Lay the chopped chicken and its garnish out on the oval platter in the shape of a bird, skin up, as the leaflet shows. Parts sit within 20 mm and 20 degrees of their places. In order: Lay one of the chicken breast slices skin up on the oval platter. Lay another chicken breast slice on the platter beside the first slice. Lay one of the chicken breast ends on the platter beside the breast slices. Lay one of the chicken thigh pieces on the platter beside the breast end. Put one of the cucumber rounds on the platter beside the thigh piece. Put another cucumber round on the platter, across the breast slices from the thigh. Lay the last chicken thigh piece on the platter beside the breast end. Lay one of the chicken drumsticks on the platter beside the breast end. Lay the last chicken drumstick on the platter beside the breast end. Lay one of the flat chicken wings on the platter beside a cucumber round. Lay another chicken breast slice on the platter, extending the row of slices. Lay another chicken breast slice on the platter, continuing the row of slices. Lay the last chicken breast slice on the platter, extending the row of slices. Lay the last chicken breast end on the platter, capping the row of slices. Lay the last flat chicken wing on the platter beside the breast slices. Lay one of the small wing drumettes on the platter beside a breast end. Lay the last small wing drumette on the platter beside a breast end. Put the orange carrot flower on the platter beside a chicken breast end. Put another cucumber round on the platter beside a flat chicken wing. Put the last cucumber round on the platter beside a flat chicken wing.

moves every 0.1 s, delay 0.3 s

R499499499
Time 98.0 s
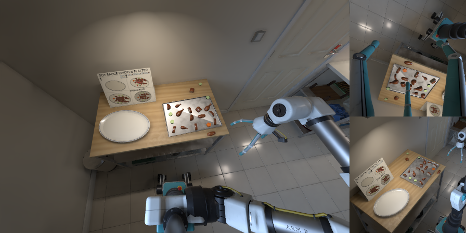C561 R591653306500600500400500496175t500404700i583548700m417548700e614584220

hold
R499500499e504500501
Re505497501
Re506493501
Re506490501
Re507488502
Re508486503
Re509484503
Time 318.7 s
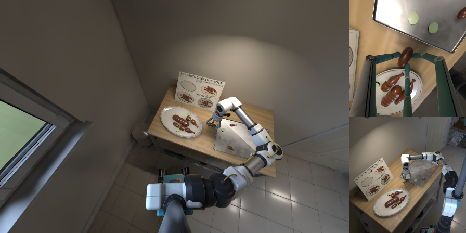C561 R573733363500600500455500410034t500470701i518509700m482509700e626668290

R436499531501503500500
R436499531500503500500
R436499530500503500500
R436498531501504500500
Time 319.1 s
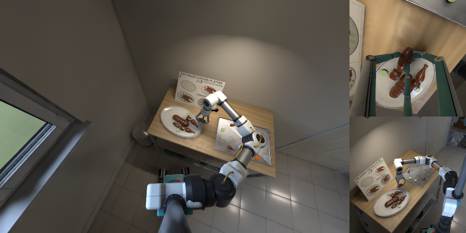C561 R552733374500600500451500413034t500470701i518509700m482509700e613673307

R438500530501504500500
R442504528501504500500
R449509524501503500500
R463516517501503500500
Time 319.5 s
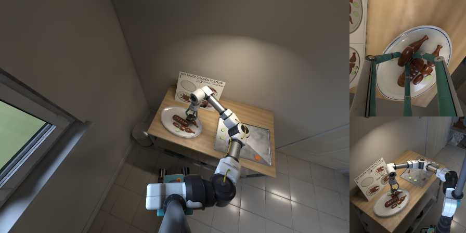C561 R531733384500600499448499415034t500470701i518509700m482509700e596675321

R477522510
R489527504
R495528501
R498525500
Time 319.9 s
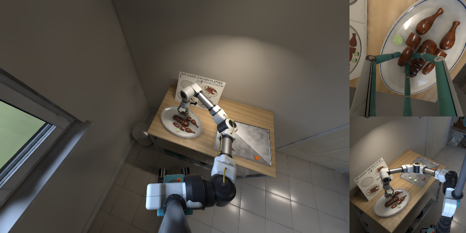C561 R516737392500600500445500417034t500470701i518509700m482509700e580675330

R499521499
R500513498
hold
hold
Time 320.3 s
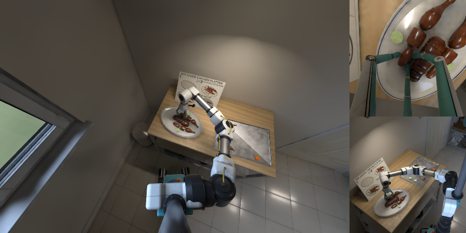C561 R514746393500600500444500417034t500470701i518509700m482509700e577679330

R499500499
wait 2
Rt500494500i499501499m501502499
Rt500493500i498501499m502502499
Rt500493501i498502499m502503499
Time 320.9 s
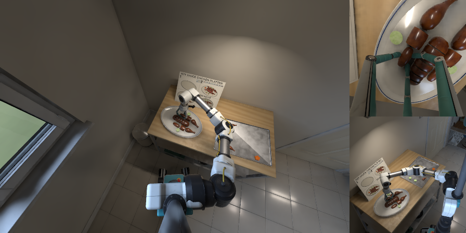C561 R514748393500600500444500417034t500470701i518509700m482509700e577681330

Rt500493500i500501500m500501500
Ri501500501m499499501
Rt500496499i501499501
Rt500496499
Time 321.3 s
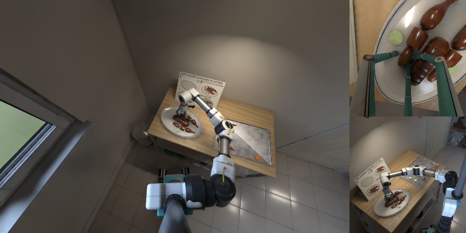C561 R514749393500600500444500417038t500463702i516511699m484512699e577681329

Rt500498499
hold
Rt500501500
Rt500501500
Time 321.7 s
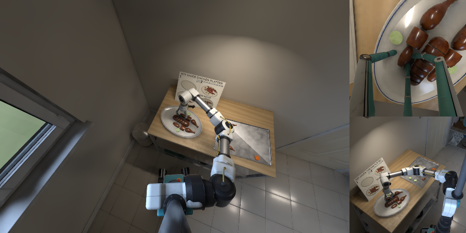C561 R514749393500600500444500417042t500457700i517510700m483510700e577681329

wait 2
R499487498
R500475497
R508461494500498500500
R519457491500495500500
R537464488500492500500
R552477485500491500500
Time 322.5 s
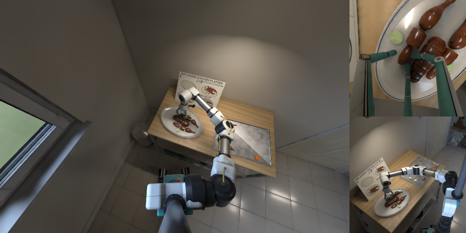C561 R514744393500600500444500417042t500457700i517510700m483510700e577679330

R562488484499490500500
R566495483499490500500
R566497483499489500500
R566498483500489500500
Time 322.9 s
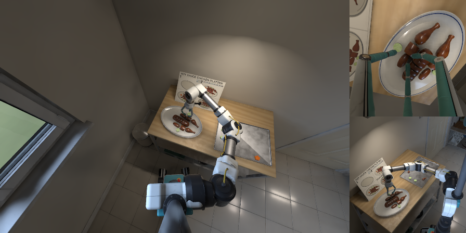C561 R527734389500600501452501412042t500457700i517510700m483510700e587674327

R566499483500489500500
R566499483500490499500
R565499483500490499500
R566498483500490499500
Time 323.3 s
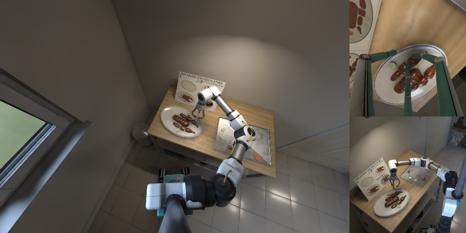C561 R549733384499600500463500407042t500457700i517510700m483510700e603673317

R566498484500489500500
R566498484500489500500
R566498484500490500500
R566499483500490499500
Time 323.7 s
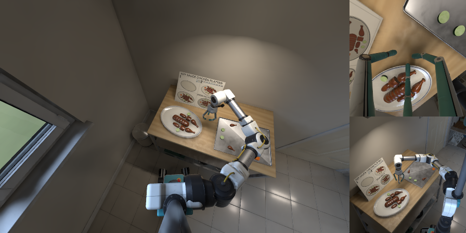C561 R569733380500600500473500404042t500457700i517510700m483510700e616670305

R566499483500490499500
R566499483500489499500
R566499483500489500500
R565500484500490500500
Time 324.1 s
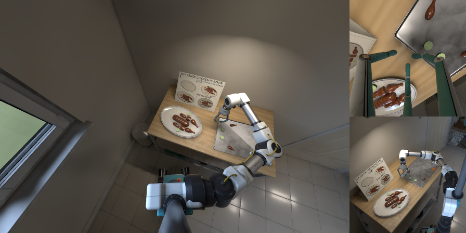C561 R594733374500600500486500401042t500457700i517510700m483510700e626666292

R559504485500490500500
R550509487500490500500
R535512491
R520513494500496499500
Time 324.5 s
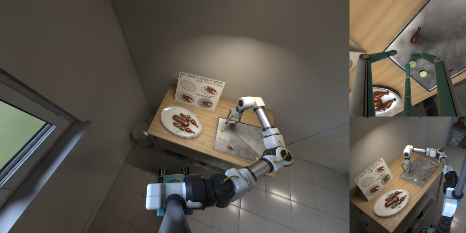C561 R616734369500600500499500400042t500457700i517510700m483510700e631663282

R508509497
hold
R499500499
hold
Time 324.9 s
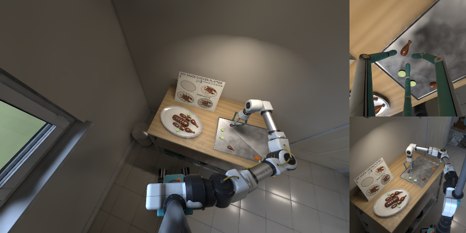C561 R627737367499600500506500400042t500457700i517510700m483510700e633662277

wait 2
Ri496498500m504498500
hold
Ri496497500m504497500
Ri496497500m504497500
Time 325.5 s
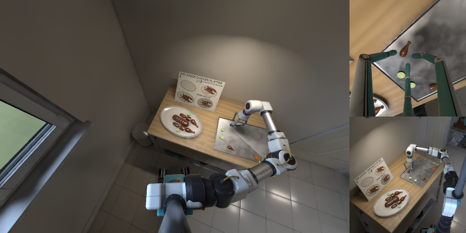C561 R628739366500600500507500400042t500457700i517510700m483510700e633662277

Ri496497500m504497500
hold
hold
hold
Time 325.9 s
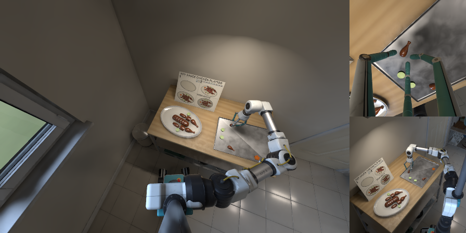C561 R628739366500600500507500400033t500457700i511507700m489507700e633662277

hold
R499506499
R499513499
R499520499
R499523499
R499520499
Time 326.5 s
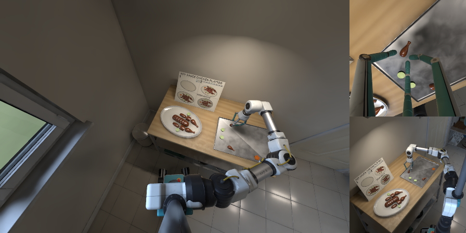C561 R628739367500600500507500400030t500457700i509505700m491505700e633662277

R499515499
R499509499
hold
hold
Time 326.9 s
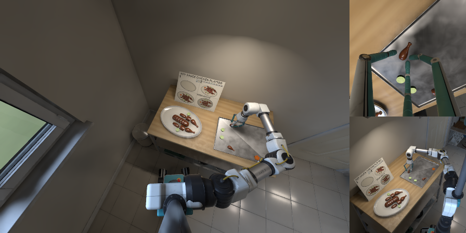C561 R628747367500600500507500400030t500457700i509505700m491505700e633664278

hold
hold
Rt500506500
hold
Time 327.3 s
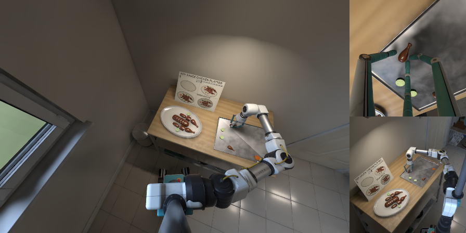C561 R628749367500600500507500400030t500457700i509505700m491505700e632665278

Rt500506500
Rt500506500
Rt500506500
Rt500506500
Rt500506500
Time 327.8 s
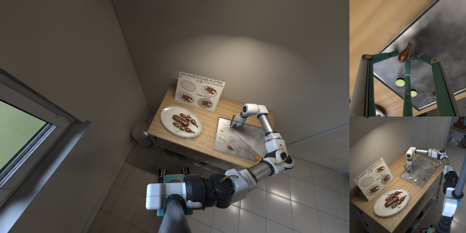C561 R628749367500600500507500400025t500464700i509505700m491505700e632665278

Rt500506500
Rt500506499m500499499
Rm501498499
Rm501496498
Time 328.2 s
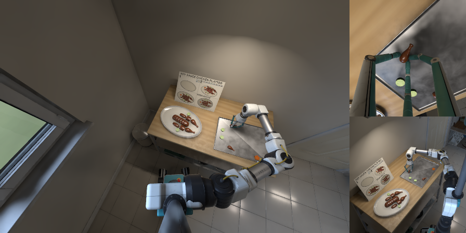C561 R628749367500600500507500400022t500470700i509505700m490506700e632665278

Ri501499499m501495498
Rm502493498
hold
R498495499
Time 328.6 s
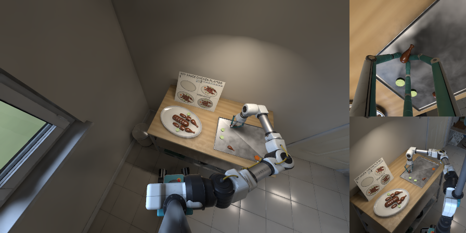C561 R628749367500600500507500400021t500473700i509506700m490507699e632665278

R498489498i500500501m502500501
R499481499m503499501
R499474499
R499475499
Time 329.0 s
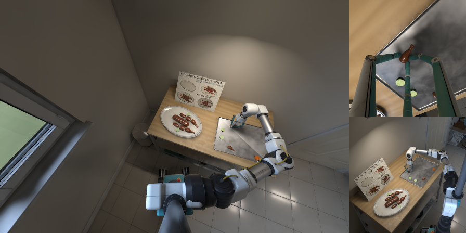C561 R628749367500600500507500400021t500472700i510505699m490506699e632665278

R499483498i498498499m503495498
R499491499i497498498m502494498
R499496499
hold
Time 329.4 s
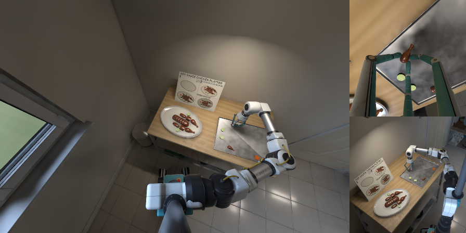C561 R628742367500600500507500400021t500473700i510506700m490507701e633663277

hold
R494488500500494500500
R487479502501488500500
R471474508501480500500
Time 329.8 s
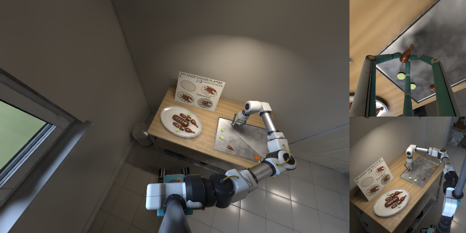C561 R628741367500600500507500400020t500472700i509505699m490506700e633663277

R455478513500475500500
R442485518500472500500
R434492520500471500500e485507531
R432495520500470500500
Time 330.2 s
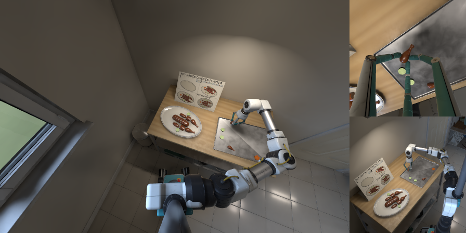C561 R622735368500600500522500402020t500472700i509505699m490506700e633662278

R432497520500470500500
R431498520500470500500
R431499520500471500500
R432498520500471500500
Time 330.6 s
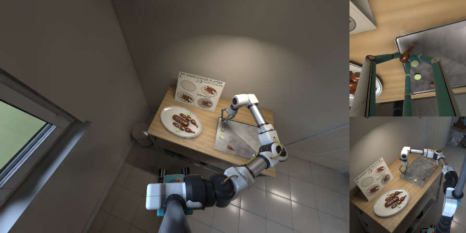C561 R604733374500600500549500413020t500472700i509505699m490506700e628664288

R432498520500471500500
R432498520500471500500
R432498520501470500500
R431499520501470500500
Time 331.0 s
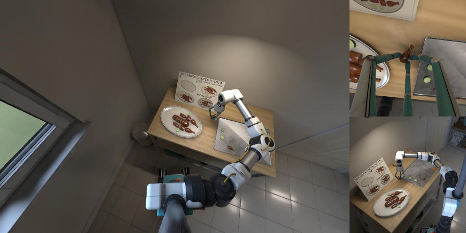C561 R579732382500600500578500438020t500472700i509505699m490506700e620667301

R432499520501470500500
R432498521501471500500
R432498520501471500500
R431498520500471501500
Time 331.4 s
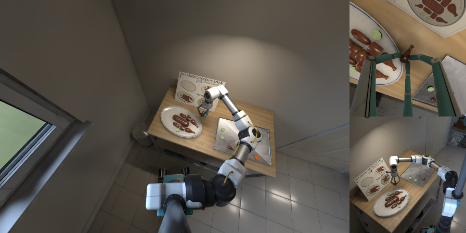C561 R557732389500600500595500469020t500472700i509505699m490506700e608669314

R432499520500470500500
R432499520501470500500
R433500520501470500500
R437503518501471500500
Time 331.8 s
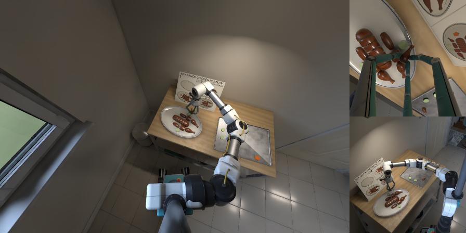C561 R534732396500600500600500502020t500472700i509505699m490506700e592669326

R445509515501472500500
R460516511501477500500
R475522507501483500500
R488526503
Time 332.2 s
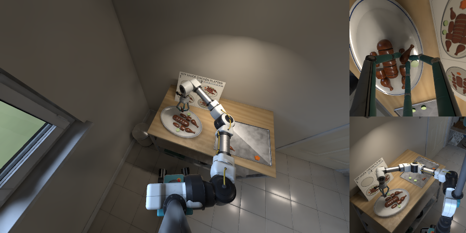C561 R513733403500600500593500536020t500472700i509505699m490506700e573667334

R495528500
R498526499
R499522499500499501500
R499513499
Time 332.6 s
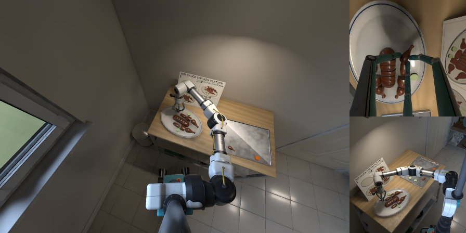C561 R505740405500600500585500552020t500472700i509505699m490506700e563669337

hold
hold
hold
hold
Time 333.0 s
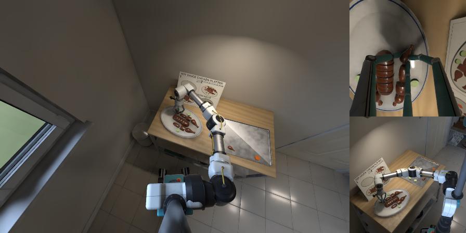C561 R505748406500600500584500554020t500472700i509505699m490506700e562672336

Rt500494501i501500502m501499499
Rt500493501
Rt500493500
R500499499500500499500t500495500i500500499
Rt500496499i500500499
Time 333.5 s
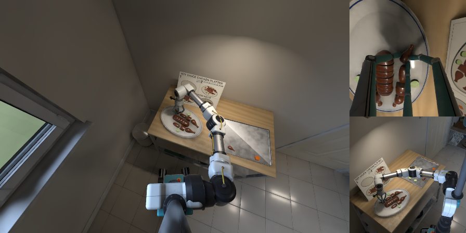C561 R505748406499600500584501554021t500471700i509505699m490506700e562673336

Rt500496499
Rt500496499
Rt500496499
Rt500498500
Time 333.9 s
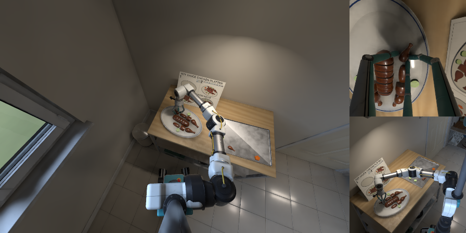C561 R505748406500600500584500554026t500462701i509505700m491505699e561672336

Rt500499500
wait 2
R499486499
R502473498
R512460492500499500500
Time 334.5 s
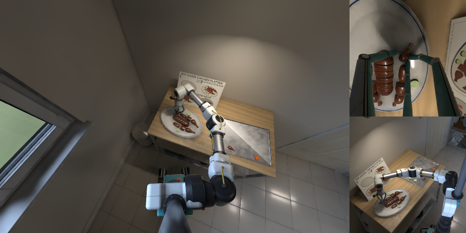C561 R505748406500600500584500554029t500458699i510505700m491505699e561672336

R524457484500498500500
R538466472500496500500
R548479463500495500500
R554490457500495500500
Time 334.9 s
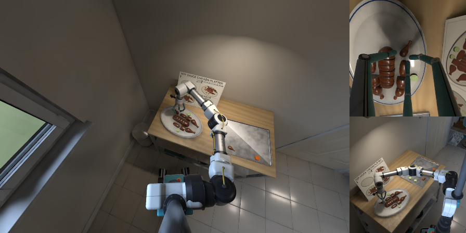C561 R507740404500600500584500554029t500458699i510505700m491505699e564670336

R556495454499495500500
R556498454499495500500
R556499454499495500500
R555499454499495500500
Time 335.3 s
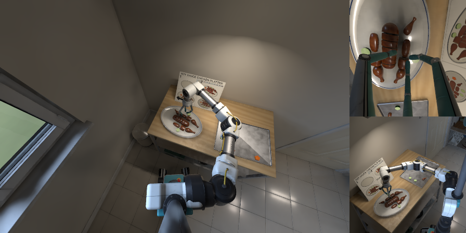C561 R523733393500600501581499559029t500458699i510505700m491505699e583668331

R556499454499495500500
R555498454499495499500
R556499454499495499500
R556498454499495499500
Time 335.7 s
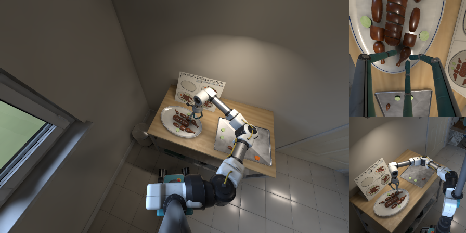C561 R542733378500600501577500563029t500458699i510505700m491505699e604668318

R556499454499495500500
R556499454499495500500
R556499454499495500500
R556498454499495500500
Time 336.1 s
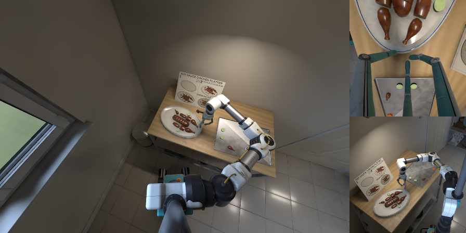C561 R561733363500600501574500568029t500458699i510505700m491505699e620666301

R555498454500495500500
R555498454500495500500
R556499454500495499500
R556499455499495499500
